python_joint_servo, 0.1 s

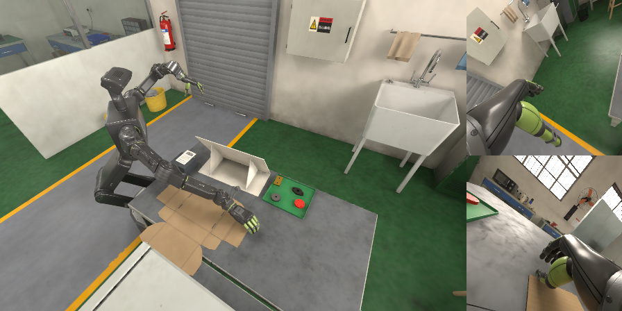R joints 81 63 -121 41 17 -28 115, 543 -787 823, 31 -46 -83, 45 -70 55, 23, tips 15 30 124, 21 67 125, 4 68 125, -12 68 122, -27 70 109. L joints 113 40 -77 108 81 -97 66, 468 133 1110, 0 0 -100, -100 0 0, 96, tips 15 12 123, 21 -106 124, 4 -106 125, -13 -107 122, -28 -104 102. Torso joints 336. Base. Camera 304 -1273 1825, 21 69 -69, 95 -32 -3
right.servo_j([1.408, 1.094, -2.110, 0.716, 0.294, -0.485, 2.002])
right.gripper.move(0.023)
right.move_thumb(0.015, 0.030, 0.124)
right.move_index(0.021, 0.067, 0.125)
right.move_middle(0.004, 0.068, 0.125)
right.move_ring(-0.012, 0.068, 0.122)
right.move_little(-0.027, 0.070, 0.109)
left.servo_j([1.971, 0.697, -1.342, 1.885, 1.414, -1.693, 1.157])
left.gripper.move(0.096)
left.move_thumb(0.015, 0.012, 0.123)
left.move_index(0.021, -0.106, 0.124)
left.move_middle(0.004, -0.106, 0.125)
left.move_ring(-0.013, -0.107, 0.122)
left.move_little(-0.028, -0.104, 0.102)
torso.move(0.336)
base.move(0.000, 0.000, 0.000)

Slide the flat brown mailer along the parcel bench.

right.servo_j([1.491, 1.212, -2.104, 0.967, 0.277, -0.562, 1.935])
right.gripper.move(0.030)
right.move_thumb(0.015, 0.022, 0.125)
left.servo_j([1.971, 0.697, -1.342, 1.884, 1.414, -1.693, 1.156])
